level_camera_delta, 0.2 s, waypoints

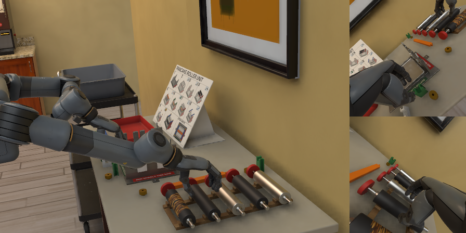R 36 599 1155, 20 98 5, 93 -21 30, 50, tips 17 14 123, 27 80 124, 6 80 125, -16 80 121. L -273 578 1457, 0 100 0, -98 0 -18, 29, tips 17 -25 123, 26 -70 125, 6 -70 125, -15 -70 121. Base. Camera 666, -2 31 95, 100 8 0

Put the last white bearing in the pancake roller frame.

R500499502500499500500t500500500i500500500m500501500r499501500 L488498524499564500501t500501500i500500500m500500500r500500500 B500500500
